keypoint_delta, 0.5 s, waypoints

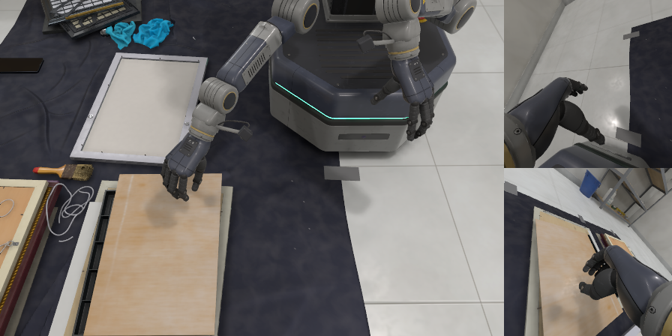R -156 838 558, -10 98 -19, -58 -22 -78, 22, tips 15 28 124, 21 65 126, 4 65 125, -12 66 122, -28 68 109. L 307 685 648, -13 99 2, -58 -9 81, 96, tips 15 12 123, 21 -106 124, 4 -106 125, -13 -107 122, -28 -104 102. Camera 984, -1 80 60, 100 1 0

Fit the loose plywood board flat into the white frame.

R462549452487498492495497498t500501500i500500500m500499500r500499500l500499500 L500500500500500500500500500
